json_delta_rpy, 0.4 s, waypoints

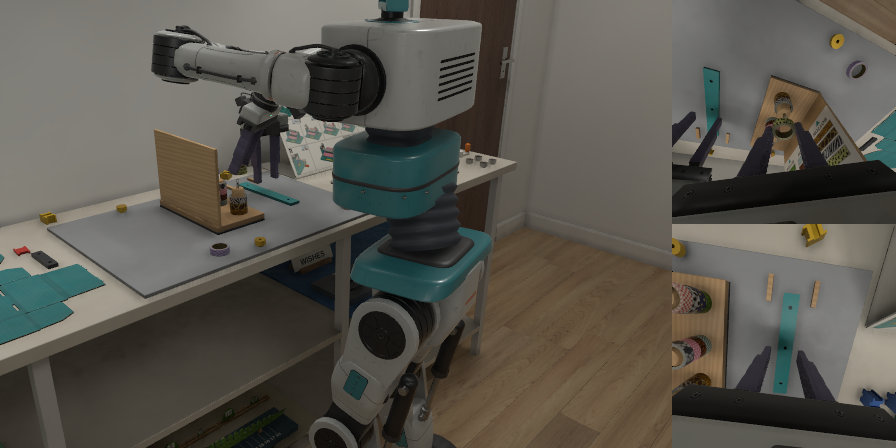R 525 -183 865, 0 0 -100, -22 -98 0, 48. L 462 -2 949, 40 12 -91, -27 96 0, 41. Base. Camera -455 1039 1359, 49 -79 -38, -85 -53 2

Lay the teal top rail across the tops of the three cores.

{"right": {"position": {"x": -0.1, "y": -3.2, "z": -11.2}, "rotation": {"roll": 0.0, "pitch": -0.2, "yaw": 1.7}}, "left": {"position": {"x": 3.7, "y": 3.8, "z": -9.0}, "rotation": {"roll": 0.3, "pitch": -0.6, "yaw": 1.6}, "grip": 0.29}, "base": {"forward": -0.2, "left": 0.0, "turn_left": 0.0}}
